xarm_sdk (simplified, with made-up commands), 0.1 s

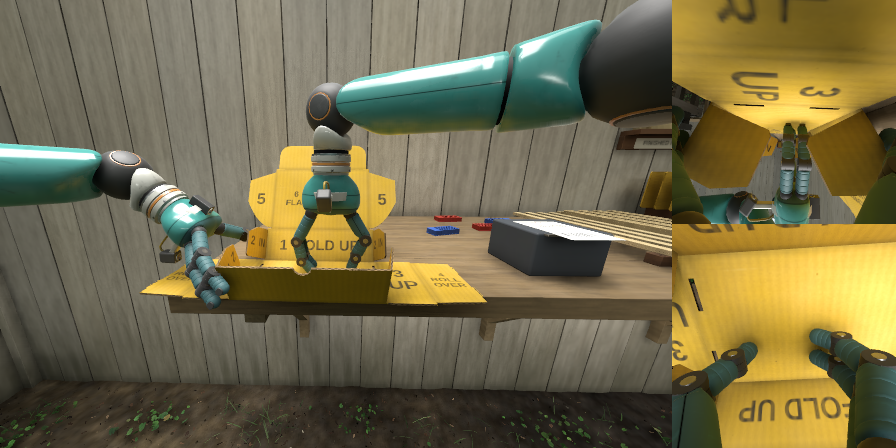R 542 33 19, 0 1 -100, -1 100 1, 50, tips 0 -35 145, 12 32 146, -12 33 147. L 521 157 23, 0 -80 -60, 100 0 0, 126, tips 0 95 131, 12 -94 134, -12 -95 133. Base. Head 3 14. Camera 192 5 174, 97 5 -24, 5 -100 0
right.set_servo_cartesian([542.1, 32.9, 19.3, 179.6, 0.1, -179.7])
right.set_gripper_position(337)
right.move_thumb(0.0, -34.7, 145.4)
right.move_index(11.5, 32.3, 146.5)
right.move_middle(-11.5, 32.5, 146.5)
left.set_servo_cartesian([521.3, 156.5, 22.5, 179.7, 52.8, 89.7])
left.set_gripper_position(850)
left.move_thumb(0.0, 95.1, 131.1)
left.move_index(11.5, -94.3, 134.3)
left.move_middle(-11.5, -94.7, 133.4)
base.move(0.0, 0.0, 0.0)
head.move(3.1, 13.8)

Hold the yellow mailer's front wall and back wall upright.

right.set_servo_cartesian([542.0, 32.0, 7.0, 179.7, -0.3, -179.9])
right.set_gripper_position(354)
right.move_thumb(0.0, -33.0, 145.4)
right.move_index(11.5, 36.1, 147.5)
right.move_middle(-11.5, 36.4, 147.5)
left.set_servo_cartesian([523.3, 155.7, 33.5, 179.9, 52.7, 90.1])
left.move_thumb(0.0, 91.1, 134.1)
left.move_index(11.5, -90.3, 136.3)
left.move_middle(-11.5, -89.7, 136.4)
